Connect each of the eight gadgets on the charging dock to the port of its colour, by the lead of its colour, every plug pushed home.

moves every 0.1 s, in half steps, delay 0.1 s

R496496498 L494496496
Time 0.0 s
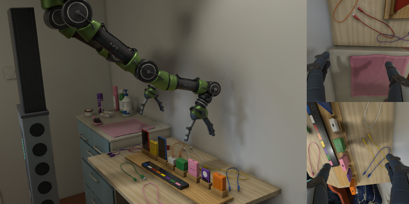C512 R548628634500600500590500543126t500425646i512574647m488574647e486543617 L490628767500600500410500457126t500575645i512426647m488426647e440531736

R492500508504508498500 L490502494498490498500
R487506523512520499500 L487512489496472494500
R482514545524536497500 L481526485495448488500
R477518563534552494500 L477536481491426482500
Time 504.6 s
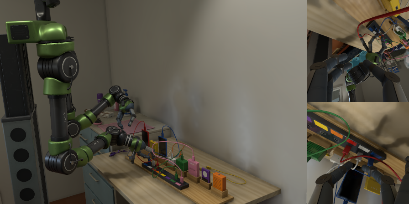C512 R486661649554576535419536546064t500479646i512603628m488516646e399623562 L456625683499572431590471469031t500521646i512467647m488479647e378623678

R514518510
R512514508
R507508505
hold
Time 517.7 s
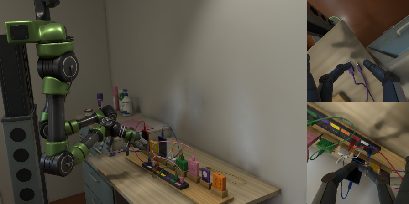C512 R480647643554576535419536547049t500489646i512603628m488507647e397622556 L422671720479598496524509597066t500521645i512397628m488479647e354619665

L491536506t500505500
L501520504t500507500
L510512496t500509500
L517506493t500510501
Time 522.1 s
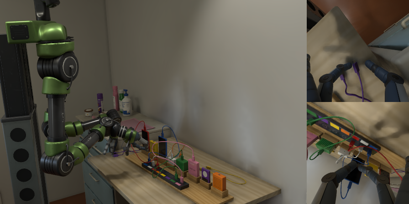C512 R480647644554576535419536546049t500489646i512603628m488507647e397622556 L428677721478597494522511597069t500524645i512397628m488479647e359621669

hold
hold
Lt500486500
Lt500483500
hold
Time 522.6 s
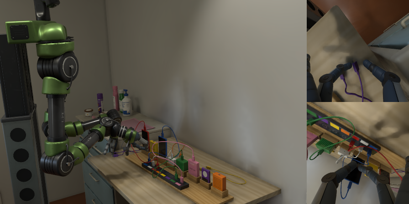C512 R480647644554576535419536546049t500489646i512603628m488507647e397622556 L428677721478597494522511597058t500513645i512397628m488479647e359621669

Lt500492500
Lt500494500
hold
hold
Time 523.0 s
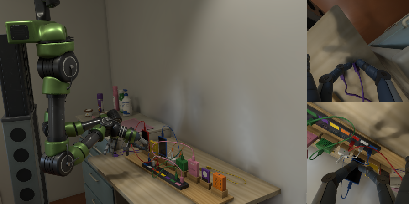C512 R480647644554576535419536546049t500489646i512603628m488507647e397622556 L428677721478597493522512597049t500503645i512397628m488479647e359621669

hold
hold
Lt500505501m500516498
Lt500508500m500517497
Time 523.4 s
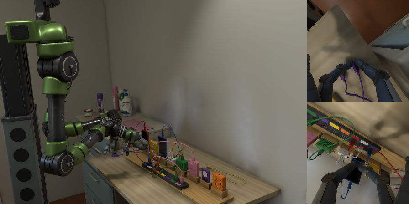C512 R480647644554576535419536546049t500489646i512603628m488507647e397622556 L428677720478597493522512597047t500503645i512397628m488481647e359621669

Lt500512499m500518496
Lt500512498m500519493
Lt500508498m500520491
Lt500500499m500520489
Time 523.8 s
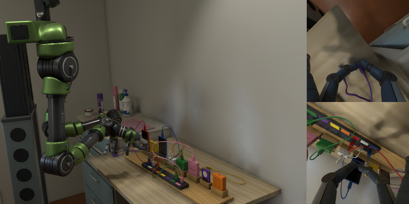C512 R480647644554576535419536546049t500489646i512603628m488507647e397622556 L428677720478597493522512597052t500517643i512397628m488499643e359621669

Lt500493501m500516490
Lm500511492
Lm500508493
Lm500505495
